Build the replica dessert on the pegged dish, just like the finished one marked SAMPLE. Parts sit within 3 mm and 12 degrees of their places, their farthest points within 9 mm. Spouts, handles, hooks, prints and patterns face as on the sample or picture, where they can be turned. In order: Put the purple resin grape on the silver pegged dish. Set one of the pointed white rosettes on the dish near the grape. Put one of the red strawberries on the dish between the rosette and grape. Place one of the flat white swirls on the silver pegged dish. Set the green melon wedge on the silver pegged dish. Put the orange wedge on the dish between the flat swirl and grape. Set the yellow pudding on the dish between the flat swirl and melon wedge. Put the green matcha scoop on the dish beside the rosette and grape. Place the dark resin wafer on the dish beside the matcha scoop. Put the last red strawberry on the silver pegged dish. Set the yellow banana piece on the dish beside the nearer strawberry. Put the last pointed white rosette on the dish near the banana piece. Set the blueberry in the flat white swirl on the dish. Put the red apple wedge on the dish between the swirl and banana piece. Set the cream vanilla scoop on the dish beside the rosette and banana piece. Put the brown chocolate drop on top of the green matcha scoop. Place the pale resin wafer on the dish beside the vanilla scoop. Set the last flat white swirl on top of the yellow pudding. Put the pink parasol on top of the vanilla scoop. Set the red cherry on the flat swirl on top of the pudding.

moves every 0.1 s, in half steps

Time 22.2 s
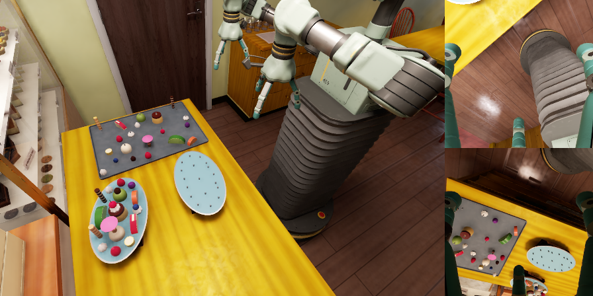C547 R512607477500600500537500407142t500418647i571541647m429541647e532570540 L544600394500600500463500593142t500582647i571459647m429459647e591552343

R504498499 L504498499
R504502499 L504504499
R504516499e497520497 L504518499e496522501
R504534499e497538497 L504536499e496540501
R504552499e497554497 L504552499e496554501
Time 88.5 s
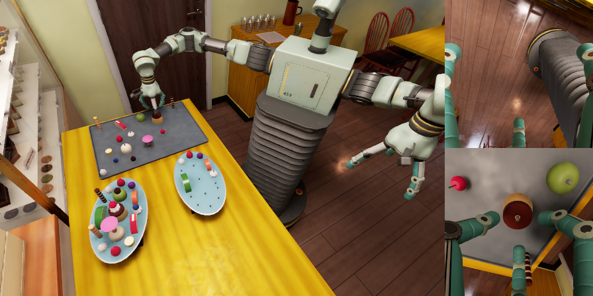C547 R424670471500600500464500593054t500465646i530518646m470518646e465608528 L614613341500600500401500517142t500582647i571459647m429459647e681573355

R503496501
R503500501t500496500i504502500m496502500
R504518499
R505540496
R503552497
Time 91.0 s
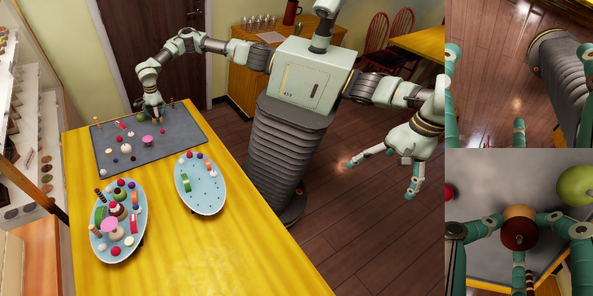C547 R424682471500600500463500593043t500472646i526515646m474515646e465609527 L614613341500600500401500517142t500582647i571459647m429459647e681573355

R504472499
R509448490
R525432462500502500500i484491493m516491493
R547432432500506500500
R561440406500508500500
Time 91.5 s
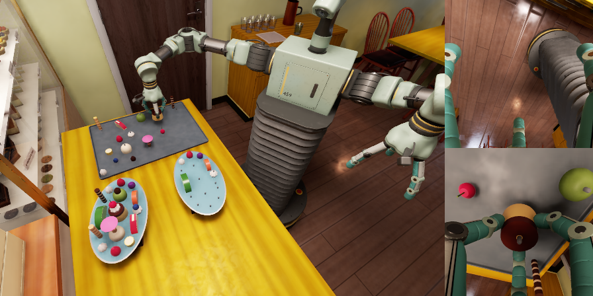C547 R428673465500600500465500594041t500472646i525514646m475515646e464607526 L614613341500600500401500517142t500582647i571459647m429459647e681573355

R568450395500508500500
R570458394500508500500
R570462394500508500500
R572464394500508500500
R571468392500508500500e475468407
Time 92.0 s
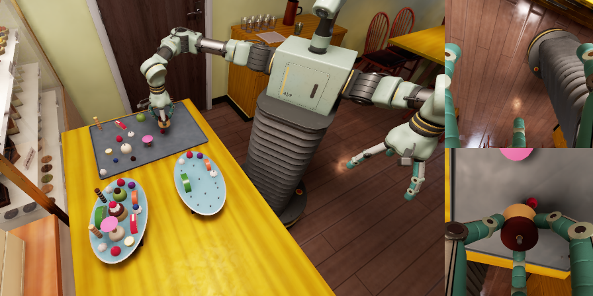C547 R442664442500600500471500596041t500472646i525514646m475515646e458603511 L614613341500600500401500517142t500582647i571459647m429459647e681573355

R573472391499508498500e478468398
R572474389499508498500e483470392
R572476389500508500500e488476388
R573476391498508501500e494478382
R571476392498508501500m515490493
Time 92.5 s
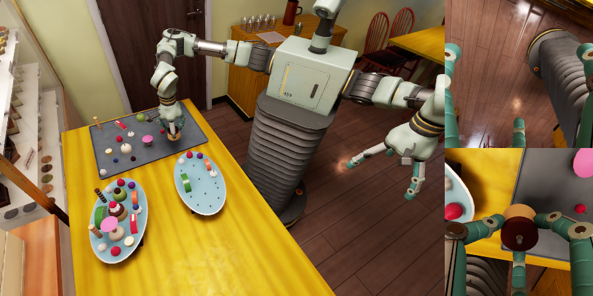C547 R458658417500600500477500597041t500472646i525514646m475515646e454596487 L614613341500600500401500517142t500582647i571459647m429459647e681573355

R571476392498508501500
R571480392500508500500
R572486389499508498500
R572490389499510498500
R572492389498510501500
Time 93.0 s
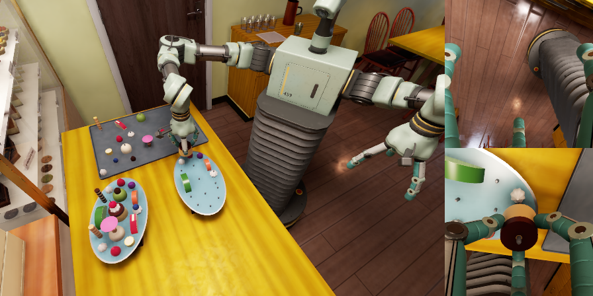C547 R474655392500600500483500599041t500472646i525514646m475514646e458593461 L615613341500600500401500517142t500582647i571459647m429459647e681573355

R571498392498508501500
R569504397498508501500
R552524423
R533540453
R513534483
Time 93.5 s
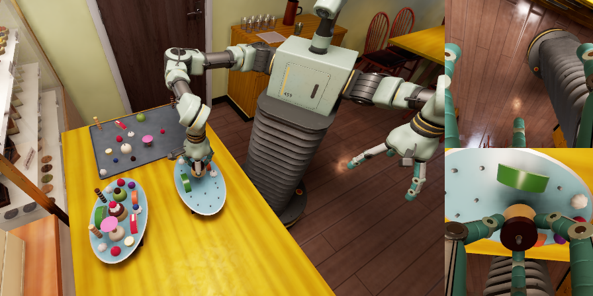C547 R486657373500600500488500599041t500472646i525515646m475514646e466595440 L615613341500600500401500517142t500582647i571459647m429459647e681573355

R503518497
hold
hold
hold
hold
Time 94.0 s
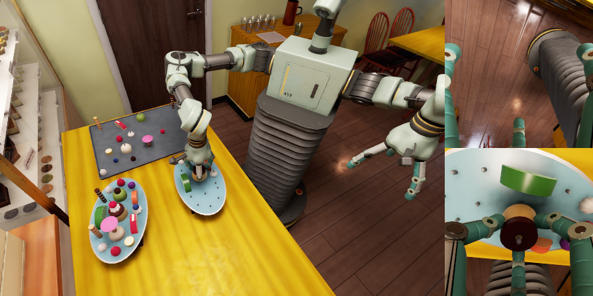C547 R487661371500600500488500599041t500472646i525515646m475514646e466597439 L615613341500600500401500517142t500582647i571459647m429459647e681573355

hold
hold
R497498505
hold
hold
hold
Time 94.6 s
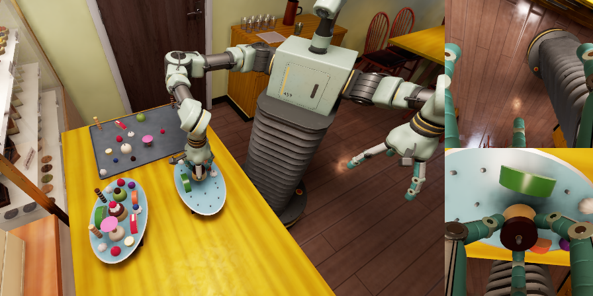C547 R487661371500600500488500599041t500472646i525515646m475514646e466597439 L615613341500600500401500517142t500582647i571459647m429459647e681573355

R500506500
R497514499i485490493m516492493
R497520499
R498520501
R501518502
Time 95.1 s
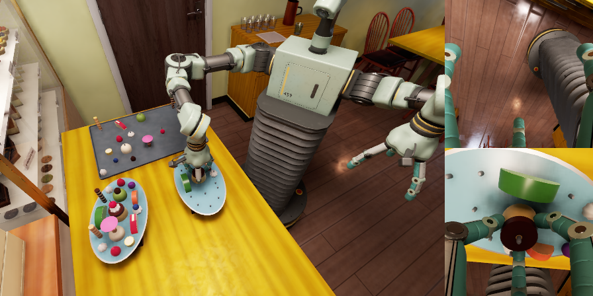C547 R487665371500600500488500599041t500472646i525514646m475514646e466599438 L615613341500600500401500517142t500582647i571459647m429459647e681573355

R501516504
R501516504
R501518502
hold
hold
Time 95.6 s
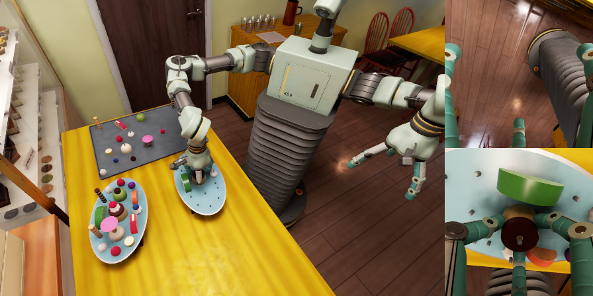C547 R487668371500600499488501599041t500473646i525514646m475515645e466601438 L615613341500600500401500517142t500582647i571459647m429459647e681573355

hold
R501502502t500509497i488493496m511492496
R501498502t500503499i496497499m504497499
R501496502t500499500i501500500m499500500
R501490502t500498500i502501500m498501500
R501470504t500497500i502501500m498501500
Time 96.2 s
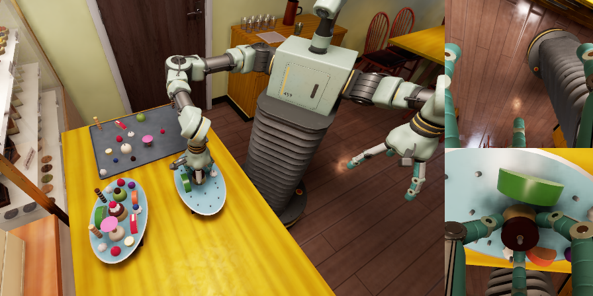C547 R487668371500600500488500599045t500471646i527516646m473516646e466601438 L615613341500600500401500517142t500582647i571459647m429459647e681573355

R496448508498502501500t500496500i503501500m497502500
R480434528498506501500t500493500i505503500m495503500
R459438554499510503500t500494500
R436462581499514504500t500495500m496501500
R424486595500516506500i502501500
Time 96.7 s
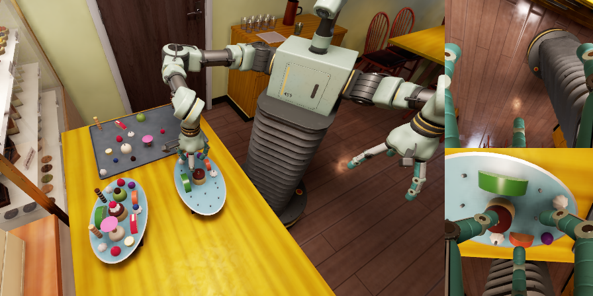C547 R481656378498600499493501600058t500463646i532518646m468519646e463594447 L615613341500600500401500517142t500582647i571459647m429459647e681573355

R417506604502518506500
R417510604502518506500
R417510604502518506500
R419510603500518506500
R419508603500518506500
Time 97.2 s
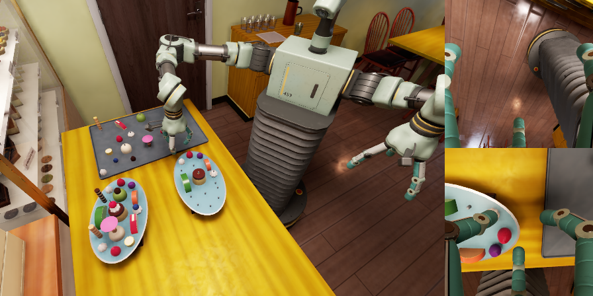C547 R460659403493600500508501600060t500462646i533519646m467519646e455595470 L615613341500600500401500517142t500582647i571459647m429459647e681573355

R419508603502518506500
R419510603502518506500
R419510603502518506500
R419510603503518508500
R419508603503518508500
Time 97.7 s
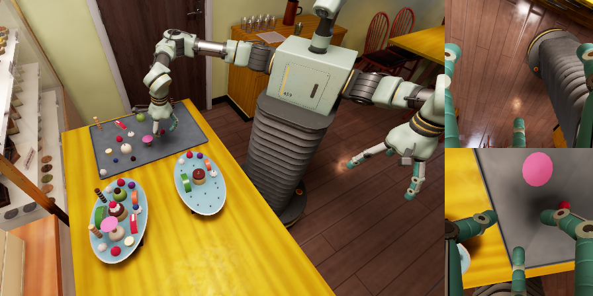C547 R442661425489599502522500598060t500462646i533519646m467519646e455598492 L614613341500600500401500517142t500582647i571459647m429459647e681573355

R418508601503518508500
R420508601502516506500
R418510601502518506500
R418510601502518506500
R418510601503518508500
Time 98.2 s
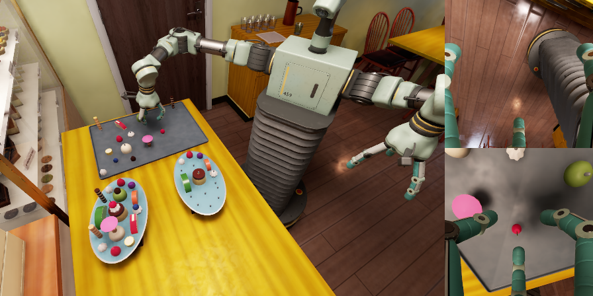C547 R423664448486599505535500594060t500462646i533519646m467519646e457602509 L614613341500600500401500517142t500582647i571459647m429459647e681573355

R421508603504518507500
R421508603504518507500
R423510598504516505500
R435518583502514506500
R453524560501510504500
